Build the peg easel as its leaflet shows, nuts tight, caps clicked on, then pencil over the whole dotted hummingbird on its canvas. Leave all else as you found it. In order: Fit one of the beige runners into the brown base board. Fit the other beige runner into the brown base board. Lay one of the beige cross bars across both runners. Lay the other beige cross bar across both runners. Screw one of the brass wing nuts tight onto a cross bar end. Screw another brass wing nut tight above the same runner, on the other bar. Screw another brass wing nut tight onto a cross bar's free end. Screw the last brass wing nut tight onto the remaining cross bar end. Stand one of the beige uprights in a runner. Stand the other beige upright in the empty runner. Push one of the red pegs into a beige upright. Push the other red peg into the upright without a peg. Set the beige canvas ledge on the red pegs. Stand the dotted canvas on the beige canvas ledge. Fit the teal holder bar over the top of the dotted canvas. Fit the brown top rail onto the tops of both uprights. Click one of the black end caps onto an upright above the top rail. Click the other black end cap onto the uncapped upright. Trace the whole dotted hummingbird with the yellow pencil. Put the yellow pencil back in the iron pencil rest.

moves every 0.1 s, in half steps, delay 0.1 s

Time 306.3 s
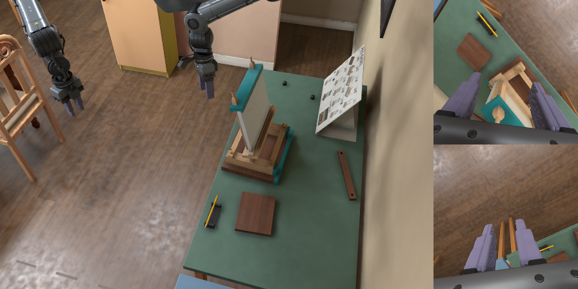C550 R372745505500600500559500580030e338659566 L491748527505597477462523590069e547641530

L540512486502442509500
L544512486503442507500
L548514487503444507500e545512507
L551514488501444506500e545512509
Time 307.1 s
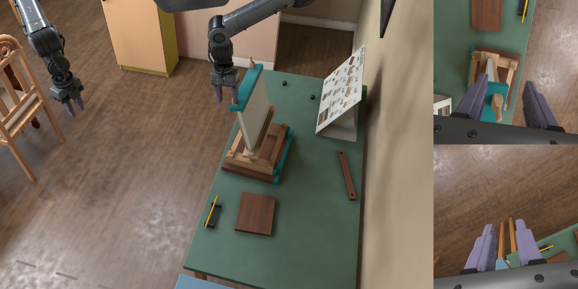C550 R372745505500600501559500580030e338659566 L512754522510599487404513527050e568648533

L569518494497444505500
L571520494497442505500
L574522497495442503500
L576522497495444503500e556512534
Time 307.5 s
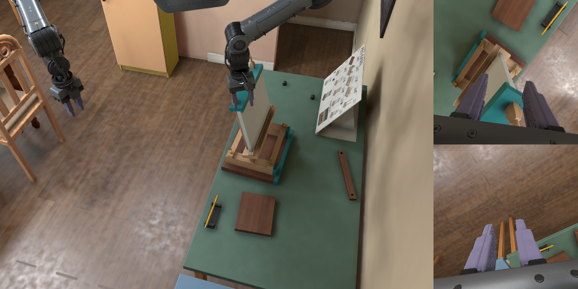C550 R372745505500600500559500580030e338659566 L527758520511599490402509483050e582652538

L578522498495444505500e561512541
L580524498493444505500e560516545
L582526500491444504500e559518549
L582524500491444506500e561514553
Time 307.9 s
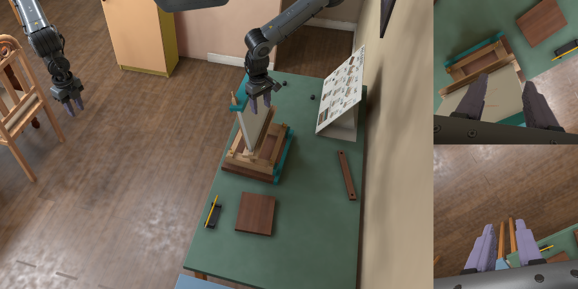C550 R372745505500600501559500580030e338659566 L545763520512599491418504443050e595655547

L586524501491444506500
L587526502491444506500
L586528501488444508500
L586528501488444508500
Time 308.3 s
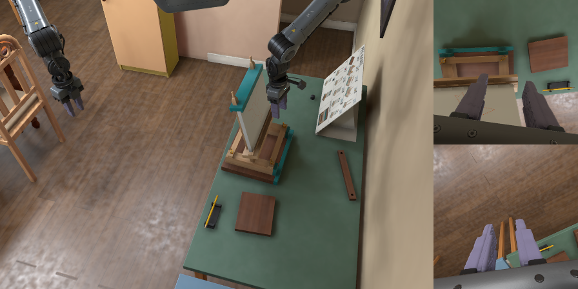C550 R372745505500600500559500580030e338659566 L563769520511599489450496414050e607659560

L587528503488446510500
L587530502486446509500e535512566
L587532503485446511500
L585530503485446513500
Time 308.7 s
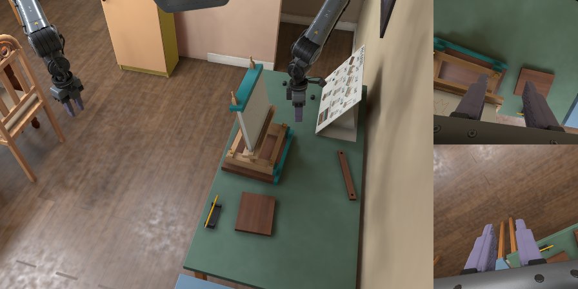C550 R372745505500600501559500580030e338659566 L583775521510598484491485402050e617663575

L587530505485446513500
L585532503485446515500
L581534502484446517500
L581532504484448517500
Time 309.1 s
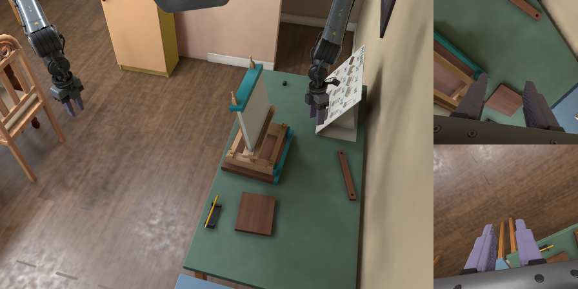C550 R372745505500600501559500580030e338659566 L601782522508597477533475409050e622666589

L579532504484450519500e506512532
L579534504484450519500e503510523
L577534503483450521500
L571534504485450523500
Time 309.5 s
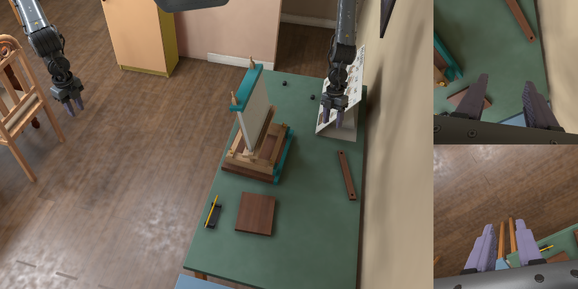C550 R372745505500600501559500580030e338659566 L619790522505595468569473433050e623669596

L571534504485450525500
L569536504485450525500
L566538505484452527500
L565540503486454528500
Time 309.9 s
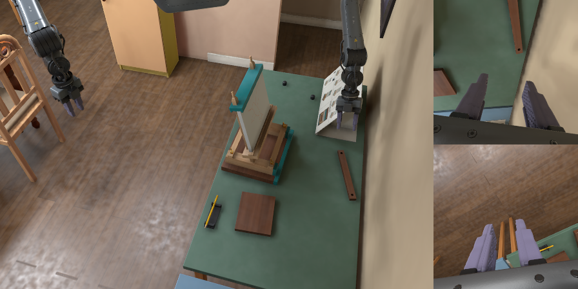C550 R372745505500600500559500580030e338659566 L635798523502591459593483467050e622675598

L554534505489462522500
L538526502491474516500
L522514502494486509500
hold
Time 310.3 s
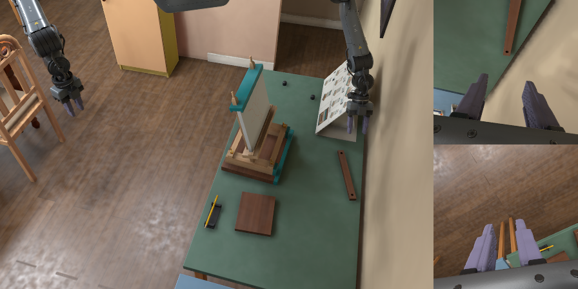C550 R372745505500600500559500580030e338659566 L647805524499587451600499496050e620684597

hold
hold
L500502500
R500506500 L500506500
R500516500e500516500 L498516500e499514494
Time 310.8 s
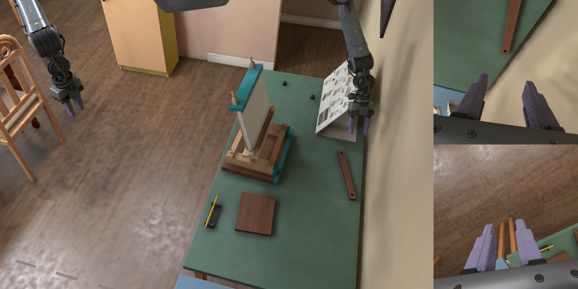C550 R372745505500600501559500580030e338659566 L648806524499586450600500498050e619685597

R500528500e500530500 L500528500e501526496
R500536500e500538500 L500538500e500538498
R500546500e500540500 L500546500e497546495
R500548500e500540498 L500548500e497548495
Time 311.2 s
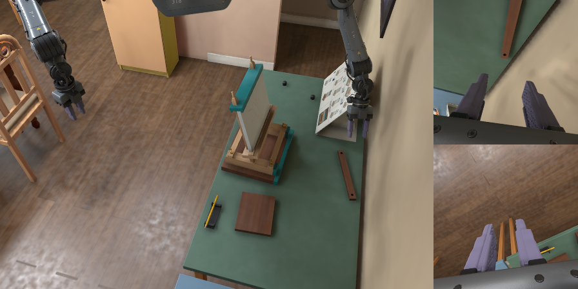C550 R372751505500600501559500580030e338664566 L648812524499586450600500498050e619690596

R500542498e500538500 L500542500e498544498
R500538500e500538500 L500536500e500536500
R500536500e500538502 L500536500e500538500
R500536500e500536502 L500536500e500538500
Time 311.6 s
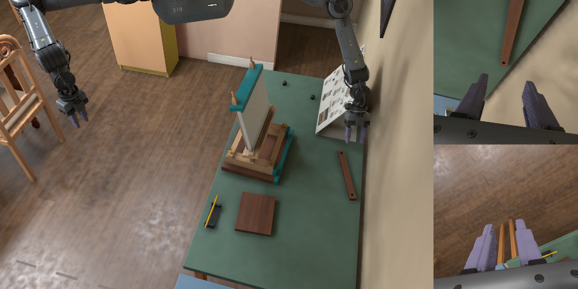C550 R372761505500600501559500580030e338673565 L648821524499586450600500497050e618700595

R500536500e500534500 L500536500e500536500
R500536500e500534500 L500536500e500536500
R500534500e500536502 L500536500e500536500
R500534500e500536502 L502534500e502534500
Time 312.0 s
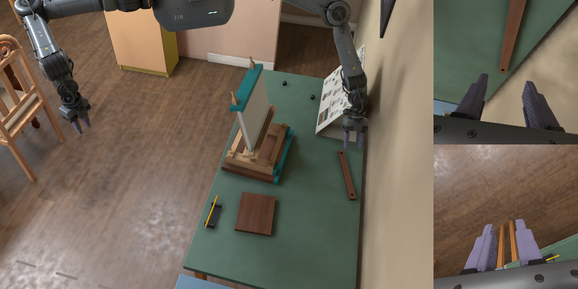C550 R372769505500600501559500580030e338681565 L648829524499586450600500497050e618708595

R500534500e500538502 L500534500e502534500
R500538502e500538502 L500536500e502536500
R500538500e500538500 L500538500e500538500
R500538500e500538500 L500538500e500538500
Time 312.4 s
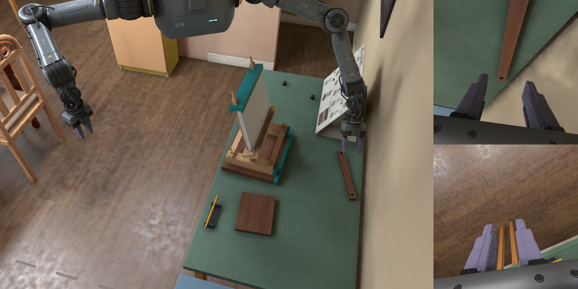C550 R372777505500600500559500580030e338689565 L648837524499587450600500498050e619716595

R500538500e500538500 L500538500e500538500
R500540500e500538500 L500538500e500540500
R500538500e500538500 L500538500e500538500
R500534500e500538502 L500536500e502536500
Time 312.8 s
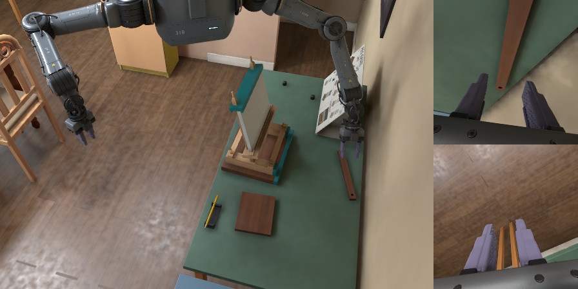C550 R372785505500600501559500580030e338698565 L648846524499586450600500498050e618725595

R500528500e500538502 L500528500e505530505
R500520500e500530502 L500518500e505520507
hold
hold
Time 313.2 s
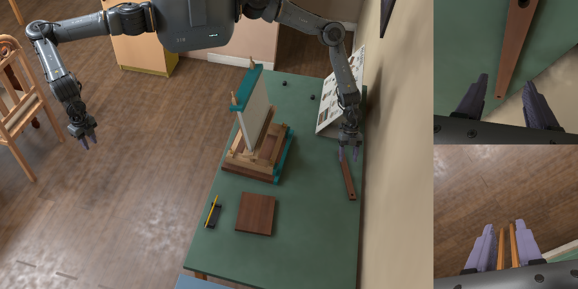C550 R372791505500600501559500580030e338705566 L648852524499587450600500498050e619731596

hold
hold
hold
L500502500 E502500
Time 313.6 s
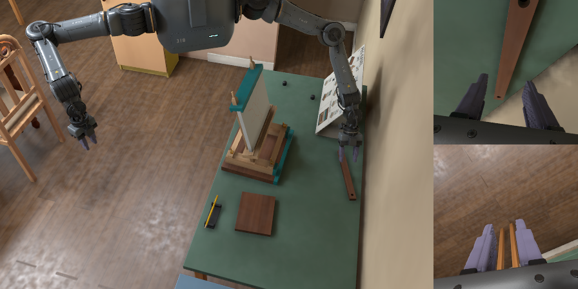C550 R372791505500600500559500580030e338706566 L648852524499586450600500498050e619731596

E516500
E543501
E577502
E608504
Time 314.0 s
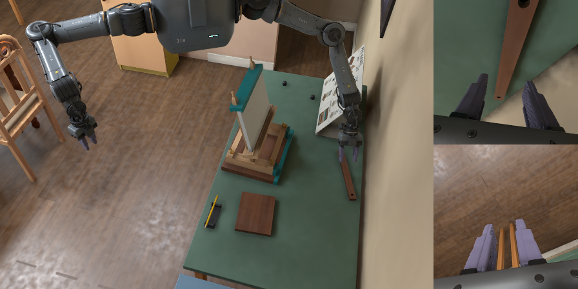C550 R372791505500600501559500580030e338706565 L648852524499586450600500498050e619731596

E630504
E641505
E639504
E623504
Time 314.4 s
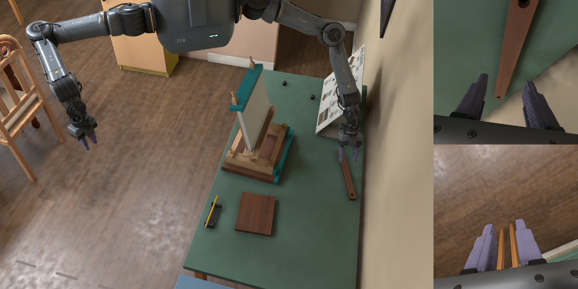C550 R372792505500600501559500580030e338706565 L648852524499586450600500498050e619731596

E596503
E560502
hold
hold
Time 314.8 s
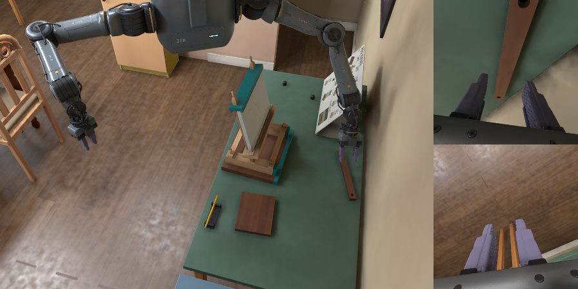C550 R372792505500600501559500580030e338706565 L648852524499586450600500498050e619731596

hold
hold
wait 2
L501508496
L499520490
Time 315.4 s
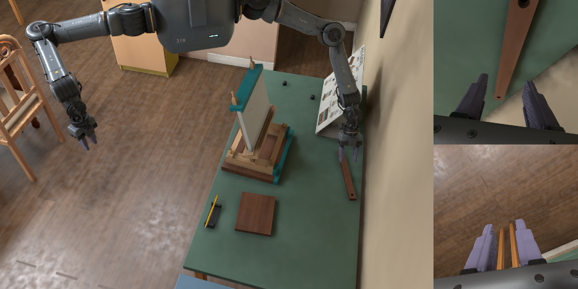C550 R372792505500600501559500580030e338706565 L648852524499586450600500498050e619731596

L498536480501500502500
L500548473
L500548471
L500540477
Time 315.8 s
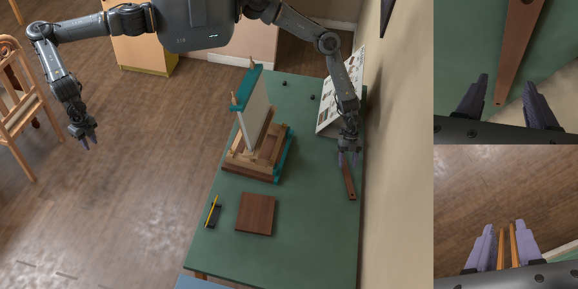C550 R372792505500600501559500580030e338706565 L648860520498587450600501497050e614740590

L500526487
L500514494
L501506498
hold
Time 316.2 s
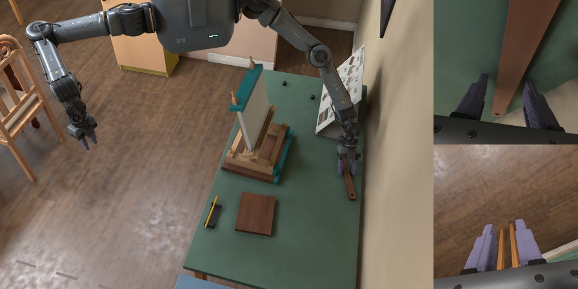C550 R372792505500600501559500580030e338706565 L647866517498587450600501497050e607749585

hold
L500500500502500499460
L500500500502500499460
L499500498500500500460
